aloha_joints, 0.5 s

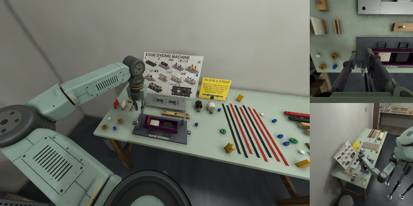R joints -60 102 80 114 74 94 -35, 660 10 108, 0 0 -100, -35 -94 0, 26. Torso joints 617. Base. Camera 237 -12 551, 71 -11 -70, -15 -99 0
[-1.048, 1.788, 1.394, 1.990, 1.297, 1.642, -0.616, 0.22, 0.617, 0.000, 0.000, 0.000]

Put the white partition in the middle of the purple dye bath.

[-1.002, 1.768, 1.455, 1.651, 1.366, 1.671, -0.315, 0.22, 0.617, 0.000, 0.000, 0.000]
